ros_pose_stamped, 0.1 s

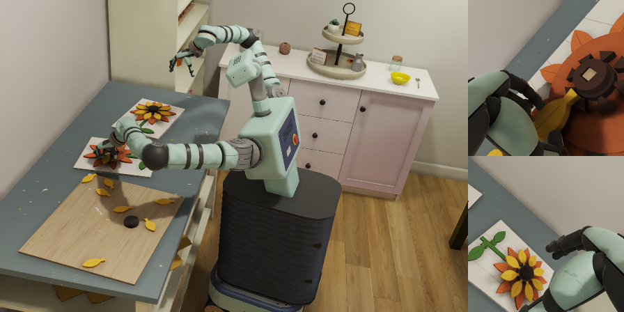R 516 -112 299, 0 0 -100, 100 0 0, 81, tips 13 -10 103, 18 89 104, 3 90 105. L 666 261 27, 2 0 -100, -97 -23 -1, 17, tips 14 -18 91, 14 -59 91, 5 -37 55. Base. Camera -250 1630 1173, 23 -80 -56, -94 -34 10
right_pose: {position: {x: 0.5163, y: -0.1116, z: 0.2993}, orientation: {x: -0.707, y: -0.707, z: 0.001, w: 0.002}}
right_gripper: {position: 0.0806}
right_thumb: {thumb_x: 0.0127, thumb_y: -0.0104, thumb_z: 0.1033}
right_index: {index_x: 0.0178, index_y: 0.0890, index_z: 0.1043}
right_middle: {middle_x: 0.0034, middle_y: 0.0896, middle_z: 0.1053}
left_pose: {position: {x: 0.6656, y: 0.2606, z: 0.0266}, orientation: {x: -0.785, y: 0.619, z: -0.008, w: 0.003}}
left_gripper: {position: 0.0169}
left_thumb: {thumb_x: 0.0138, thumb_y: -0.0182, thumb_z: 0.0908}
left_index: {index_x: 0.0144, index_y: -0.0586, index_z: 0.0915}
left_middle: {middle_x: 0.0050, middle_y: -0.0368, middle_z: 0.0546}
base: {forward: 0.0000, left: 0.0000, turn_left: 0.000}

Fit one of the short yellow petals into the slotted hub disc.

right_pose: {position: {x: 0.5163, y: -0.1115, z: 0.2992}, orientation: {x: -0.707, y: -0.707, z: 0.002, w: 0.001}}
right_thumb: {thumb_x: 0.0126, thumb_y: -0.0103, thumb_z: 0.1033}
left_pose: {position: {x: 0.6657, y: 0.2610, z: 0.0228}, orientation: {x: -0.785, y: 0.619, z: -0.008, w: 0.003}}
left_gripper: {position: 0.0021}
left_thumb: {thumb_x: 0.0137, thumb_y: -0.0202, thumb_z: 0.0898}
left_index: {index_x: 0.0150, index_y: -0.0539, index_z: 0.0901}
left_middle: {middle_x: 0.0050, middle_y: -0.0368, middle_z: 0.0545}
base: {forward: 0.0000, left: 0.0000, turn_left: 0.001}
